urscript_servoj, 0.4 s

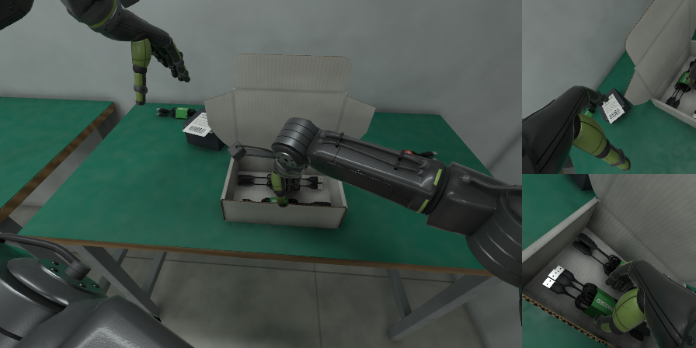R joints 88 -9 -92 75 67 -75 61, 445 184 31, -19 -10 -98, 87 44 -21, 56, tips 15 11 124, 21 81 125, 4 82 126, -13 83 122, -28 85 109. L joints 13 106 13 106 101 -75 20, 407 434 272, 0 0 -100, -100 0 0, 96, tips 15 12 123, 21 -106 124, 4 -106 125, -13 -107 122, -28 -104 102. Torso joints 311. Base. Head 29 44. Camera 93 43 483, 63 34 -70, 48 -88 0
servoj([1.5385, -0.1604, -1.6111, 1.3170, 1.1702, -1.3071, 1.0661]) # right
rq_move(107) # right
set_thumb([0.015, 0.011, 0.124]) # right
set_index([0.021, 0.081, 0.125]) # right
set_middle([0.004, 0.082, 0.126]) # right
set_ring([-0.013, 0.083, 0.122]) # right
set_little([-0.028, 0.085, 0.109]) # right
servoj([0.2236, 1.8477, 0.2295, 1.8494, 1.7629, -1.3083, 0.3426]) # left
rq_move(0) # left
set_thumb([0.015, 0.012, 0.123]) # left
set_index([0.021, -0.106, 0.124]) # left
set_middle([0.004, -0.106, 0.125]) # left
set_ring([-0.013, -0.107, 0.122]) # left
set_little([-0.028, -0.104, 0.102]) # left
set_torso([0.311])
set_base([0.000, 0.000, 0.0000])
set_head([0.5016, 0.7739])

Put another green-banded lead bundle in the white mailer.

servoj([1.5368, -0.1688, -1.6088, 1.2921, 1.1722, -1.3025, 1.0496]) # right
rq_move(77) # right
set_thumb([0.015, 0.005, 0.124]) # right
set_index([0.021, 0.088, 0.125]) # right
set_middle([0.004, 0.088, 0.125]) # right
set_ring([-0.013, 0.088, 0.122]) # right
set_little([-0.027, 0.088, 0.109]) # right
